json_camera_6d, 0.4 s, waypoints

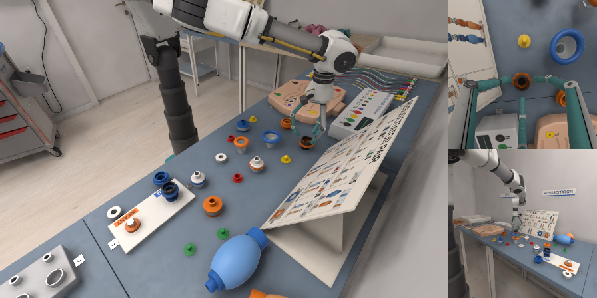R 300 -50 751, 6 74 67, -16 -65 74, 55, tips 0 -34 200, 29 17 199, -29 17 200. Base. Camera 540, -6 -74 -67
{"arm": {"position": [0.300, -0.050, 0.751], "rotation": [-0.985, 0.151, -0.083, -0.162, -0.652, 0.741], "gripper": 0.055, "thumb": [0.000, -0.034, 0.200], "index": [0.029, 0.017, 0.199], "middle": [-0.029, 0.017, 0.200]}, "base": [0.000, 0.000, 0.000]}

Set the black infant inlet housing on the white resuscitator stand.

{"arm": {"position": [0.301, -0.038, 0.759], "rotation": [-0.985, 0.151, -0.082, -0.161, -0.651, 0.742], "gripper": 0.040, "thumb": [0.000, -0.028, 0.199], "index": [0.023, 0.013, 0.198], "middle": [-0.023, 0.013, 0.199]}, "base": [0.000, 0.000, 0.000]}
